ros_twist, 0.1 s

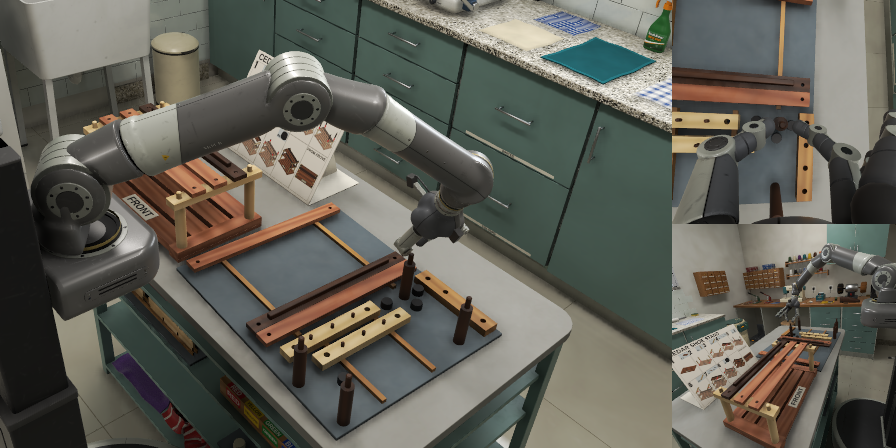R 697 -224 169, 11 43 -90, 99 -6 9, 23, tips 0 -24 176, 30 125 157, 0 22 178, -30 124 157. Base. Camera -329 -988 1131, 57 57 -59, 74 -67 8

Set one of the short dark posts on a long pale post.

twist: {linear: {x: 0.002, y: -0.006, z: -0.002}, angular: {x: 0.00, y: 0.00, z: 0.00}}
gripper: {position: 0.023}
thumb: {thumb_x: 0.000, thumb_y: 0.000, thumb_z: 0.000}
index: {index_x: 0.000, index_y: 0.000, index_z: 0.000}
middle: {middle_x: 0.000, middle_y: 0.000, middle_z: 0.000}
ring: {ring_x: 0.000, ring_y: 0.000, ring_z: 0.000}
cmd_vel: {linear: {x: 0.000, y: 0.000}, angular: {z: 0.00}}
